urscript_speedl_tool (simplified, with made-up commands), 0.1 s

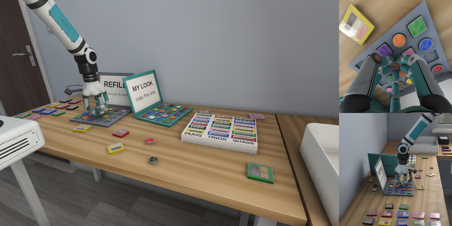R -353 302 773, 1 100 -1, 38 0 93, 24, tips 0 -20 146, 18 -6 147, 12 16 146, -12 17 146, -20 -6 147. Base. Camera 333, -2 38 92, 100 4 0

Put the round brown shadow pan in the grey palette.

speedl(in_tool([0.000, 0.000, 0.000, 0.00, 0.00, 0.00]), a=5)
rq_move(240)
set_thumb([0.000, 0.000, 0.000])
set_index([0.000, 0.000, 0.000])
set_middle([0.000, 0.000, 0.000])
set_ring([0.000, 0.000, 0.000])
set_little([0.000, 0.000, 0.000])
set_base([0.000, 0.000, 0.00])
